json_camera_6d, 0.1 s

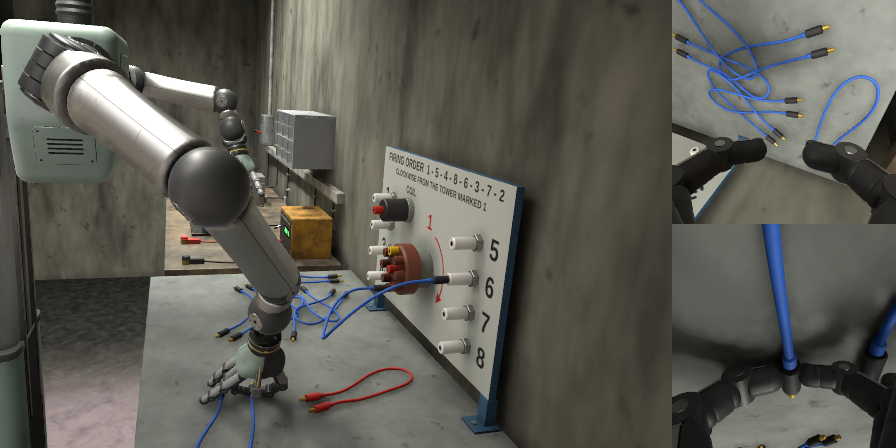R -163 338 1123, -20 79 58, -98 -12 -18, 9, tips 0 -9 128, 23 95 136, 0 17 129, -23 84 143. L -253 -57 1664, 23 97 -5, -26 11 96, 24, tips 0 22 129, 23 -103 129, 0 -20 130, -23 -103 129. Base. Camera 602, 6 -97 -23
{"right": {"position": [-0.163, 0.338, 1.123], "rotation": [0.077, 0.605, -0.793, -0.976, -0.117, -0.185], "gripper": 0.009, "thumb": [0.000, -0.009, 0.128], "index": [0.023, 0.095, 0.136], "middle": [0.000, 0.017, 0.129], "ring": [-0.023, 0.084, 0.143]}, "left": {"position": [-0.253, -0.057, 1.664], "rotation": [-0.937, 0.209, -0.280, -0.262, 0.111, 0.959], "gripper": 0.024, "thumb": [0.000, 0.022, 0.129], "index": [0.023, -0.103, 0.129], "middle": [0.000, -0.020, 0.130], "ring": [-0.023, -0.103, 0.129]}, "base": [0.000, 0.000, 0.000]}

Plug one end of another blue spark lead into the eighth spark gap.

{"right": {"position": [-0.160, 0.338, 1.124], "rotation": [0.080, 0.605, -0.792, -0.977, -0.110, -0.183], "gripper": 0.000, "thumb": [0.000, 0.007, 0.116], "index": [0.023, 0.089, 0.140], "middle": [0.000, -0.009, 0.112], "ring": [-0.023, 0.084, 0.142]}, "left": {"position": [-0.253, -0.057, 1.664], "rotation": [-0.937, 0.209, -0.280, -0.262, 0.110, 0.959], "gripper": 0.024, "thumb": [0.000, 0.022, 0.129], "index": [0.023, -0.103, 0.129], "middle": [0.000, -0.019, 0.130], "ring": [-0.023, -0.103, 0.129]}, "base": [0.000, 0.000, 0.000]}
